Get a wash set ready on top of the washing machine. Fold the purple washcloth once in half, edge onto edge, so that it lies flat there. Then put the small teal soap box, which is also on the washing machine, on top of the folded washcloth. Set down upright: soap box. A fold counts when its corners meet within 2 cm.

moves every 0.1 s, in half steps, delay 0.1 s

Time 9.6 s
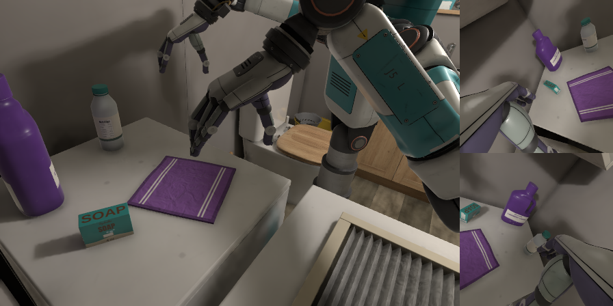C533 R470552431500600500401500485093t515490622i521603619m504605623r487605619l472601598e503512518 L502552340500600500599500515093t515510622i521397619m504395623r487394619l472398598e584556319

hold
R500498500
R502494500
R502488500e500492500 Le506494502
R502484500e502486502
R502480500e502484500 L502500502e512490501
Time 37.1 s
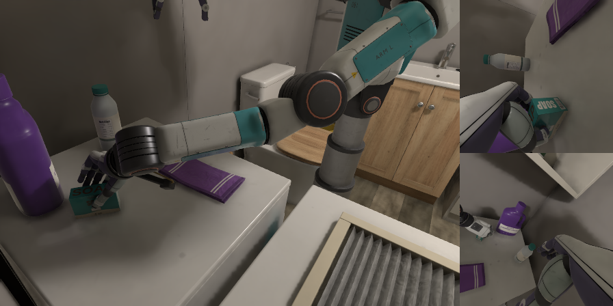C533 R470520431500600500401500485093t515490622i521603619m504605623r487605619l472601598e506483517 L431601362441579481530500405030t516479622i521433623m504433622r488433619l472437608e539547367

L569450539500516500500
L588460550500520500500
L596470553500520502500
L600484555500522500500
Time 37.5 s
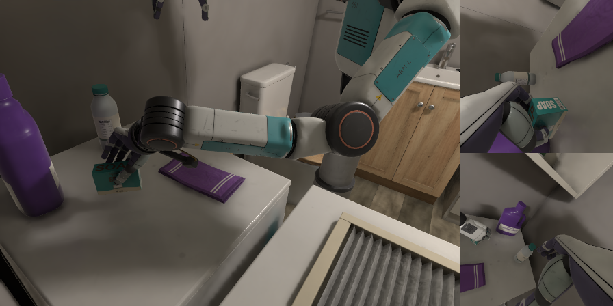C533 R470520431500600500401500485093t515490622i521603619m504605623r487605619l472601598e506483517 L445590370440579487521500402030t515479622i521433623m504433622r488433619l472437608e555558360

L600492557502522500500
L600502557502522500500
L598510555502522500500
L590522550500516500500e570526501
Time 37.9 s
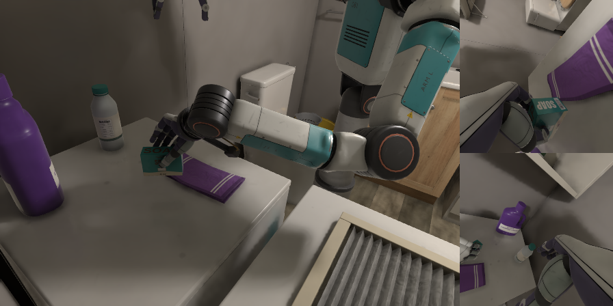C533 R470520431500600500401500485093t515490622i521603619m504605623r487605619l472601598e506483517 L467589382438579497505500400030t515479622i521433623m504433622r488433619l472437608e573566355

L575534543500510500500
R500500502 L550538531
L527534516
L511522507
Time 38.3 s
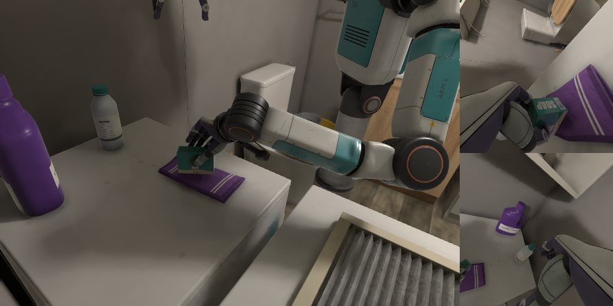C533 R470520431500600500401500485093t515490622i521603619m504605623r487605619l472601598e506483517 L483595392438578502497500400030t515479622i521433623m504433622r488433619l472437608e587571356

hold
hold
hold
L500500500500502500500
L500504500
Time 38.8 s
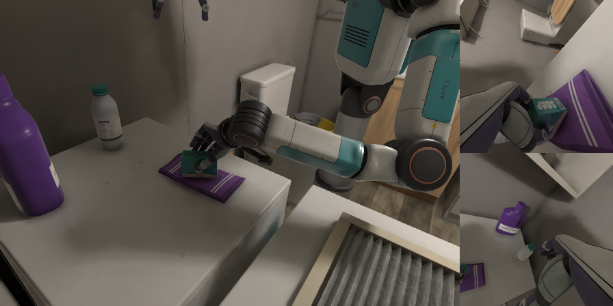C533 R470520431500600500401500485093t515490622i521603619m504605623r487605619l472601598e506483517 L485598393438579502497500400030t515479622i521433623m504433622r488433619l472437608e589572357

L500508500
L500510500
L500508500
hold
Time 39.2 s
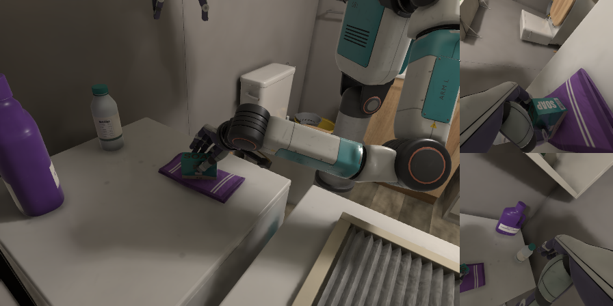C533 R470520431500600500401500485093t515490622i521603619m504605623r487605619l472601598e506483517 L485600393438579503496500400030t515479622i521433623m504433622r488433619l472437608e589572357

hold
hold
Lt501489498i499507499
L500500500t500496500i500503500m500501500r500501500
Lt500501500i501500500m500499500r500499500
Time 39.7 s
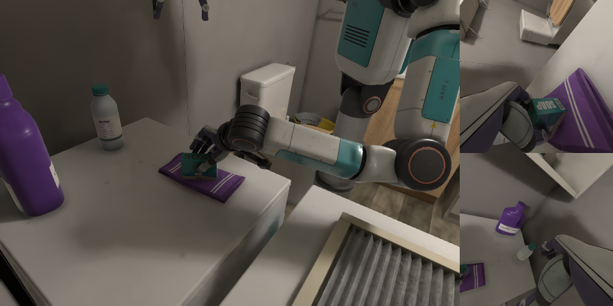C533 R470520431500600500401500485093t515490622i521603619m504605623r487605619l472601598e506483517 L485600393438578503496500400030t515479622i521433623m504433622r488433620l472437608e589572357

L500498500i500499500l500499500
Lm500499500r500498500l500498500
Lt500501500i500499500m500499500
L500494500t500503500i500497500m500497500r500497500l500497500
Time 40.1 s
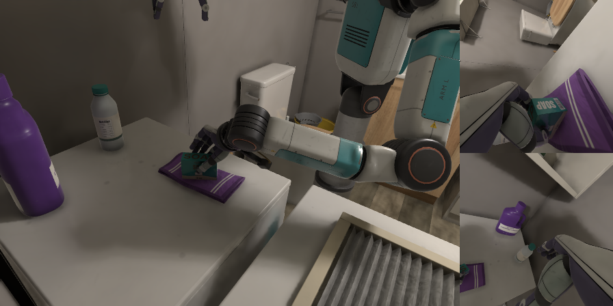C533 R470520431500600500401500485093t515490622i521603619m504605623r487605619l472601598e506483517 L485600393438579503496500400034t515480622i521431623m504431623r488431620l472436608e589572357

L500488500t500506500i500492500m500493500r500492500l500493500
L502468500t500507500i500489500m500489500r500489500l499486499
L506446500t500509500i500488500m500488500r500487500l499483498
L516422501t500505500l501487498
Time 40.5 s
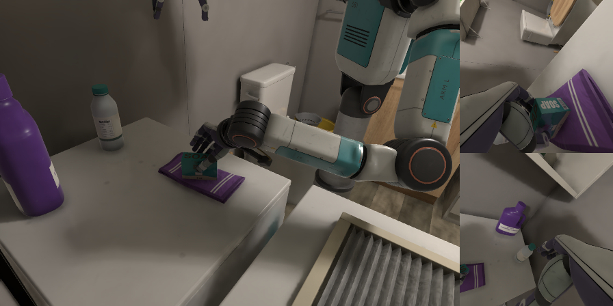C533 R470520431500600500401500485093t515490622i521603619m504605623r487605619l472601598e506483517 L485597393438579503496500400046t515485622i521424623m504424623r488424620l472428608e588571356

L528406504t500501500r500496500e498484476
L544400503l501497499e506484473
L556404502e514480471
L564418503l500499500e522480470
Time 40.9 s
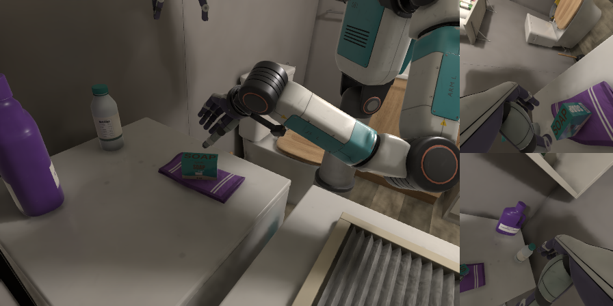C533 R470520431500600500401500485093t515490622i521603619m504605623r487605619l472601598e506483517 L491577393438578502496500400058t515489622i521416623m504416623r488416620l473416606e589568350

L565434505l500501500e526482474
L552456504l500501500e525488482
L538478501l500499500e521492490
L520492501e514496495
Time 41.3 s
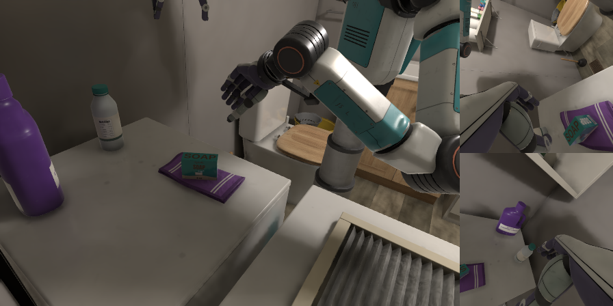C533 R470520431500600500401500485093t515490622i521603619m504605623r487605619l472601598e506483517 L504562394438578502496500400057t515489622i521416623m504416623r488416620l472416605e594564345

Ll500499500e502498498
hold
L500500500
hold
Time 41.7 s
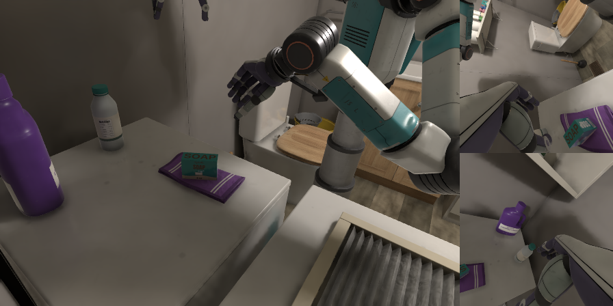C533 R470520431500600500401500485093t515490622i521603619m504605623r487605619l472601598e506483517 L507562394438578503496500400057t515489622i521416623m504416623r488416620l472414605e596564344

L502500500498500500500
hold
hold
hold
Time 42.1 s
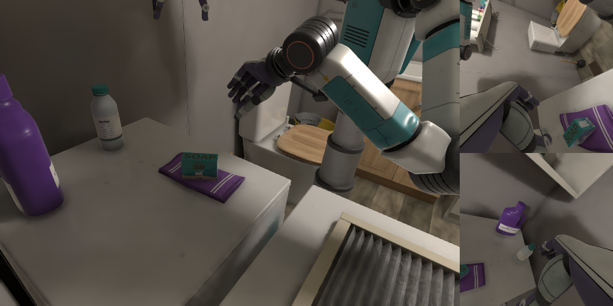C533 R470520431500600500401500485093t515490622i521603619m504605623r487605619l472601598e506483517 L507562394438579502496499400057t515489622i521416623m504416623r488416620l472414605e596564344

hold
hold
hold
hold
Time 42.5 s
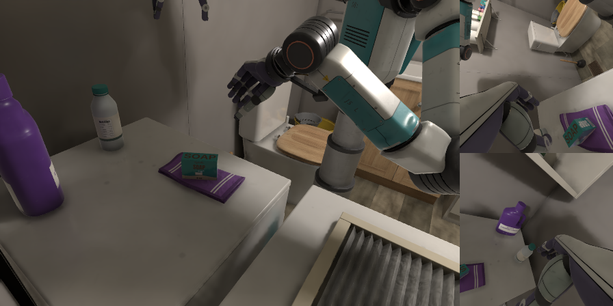C533 R470520431500600500401500485093t515490622i521603619m504605623r487605619l472601598e506483517 L507562394438579502496499400057t515489622i521416623m504416623r488416620l472414605e596564344

hold
hold
hold
hold
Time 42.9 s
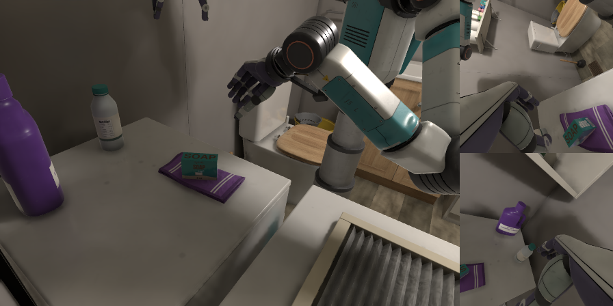C533 R470520431500600500401500485093t515490622i521603619m504605623r487605619l472601598e506483517 L507562394438579502496499400057t515489622i521416623m504416623r488416620l472414605e596563344

done
